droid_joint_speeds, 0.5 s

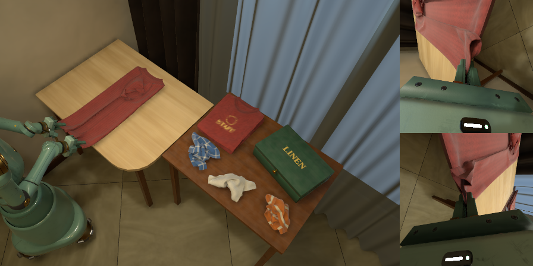R joints -6 0 -27 101 133 58 112, 425 -97 36, 75 0 -66, 66 0 75, 5. L joints 15 21 -61 100 -3 -78 4, 424 87 37, 75 0 -66, -66 -1 -75, 6. Torso joints 408. Base. Camera 145 -1187 1615, 41 34 -84, 66 -75 2

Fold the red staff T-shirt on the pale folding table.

[0.11, -0.03, -0.02, 0.42, -0.03, 1.24, -0.78, 0.96, -0.06, -0.11, 0.33, 0.41, 0.96, -0.84, -0.24, 0.96, 0.000, 0.000, 0.000, 0.000]
